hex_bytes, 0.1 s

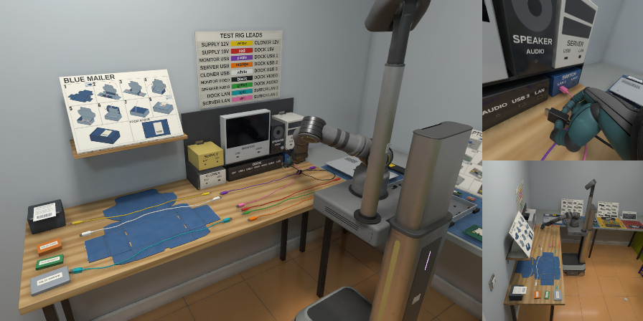R 237 693 1513, -48 81 33, 57 0 82, 2, tips 15 27 90, 15 47 92, 5 37 55. Base. Camera 753, 0 40 92, 100 1 0

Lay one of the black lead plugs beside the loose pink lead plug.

8258286D381A8417DAFFF800800800800800800800800800800800800
